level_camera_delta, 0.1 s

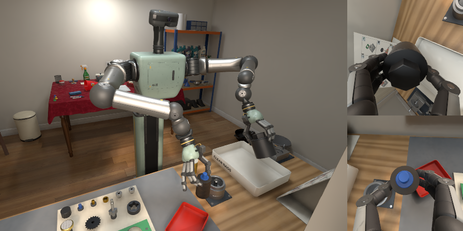R 142 550 593, 40 75 -52, -80 0 -61, 49, tips 0 -34 144, 23 31 146, 0 33 146, -23 80 144. L 432 459 767, 33 78 -54, -59 61 53, 84, tips 0 51 144, 23 -46 146, 0 -51 146, -23 -43 146. Base. Camera 710, 2 42 91, 100 -5 0

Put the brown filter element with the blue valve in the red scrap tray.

R465515461500506500485t500538484i500470490m500468490r500499501 L500499501500500500485t500457490i500524497m500524498r500523497 B500500500
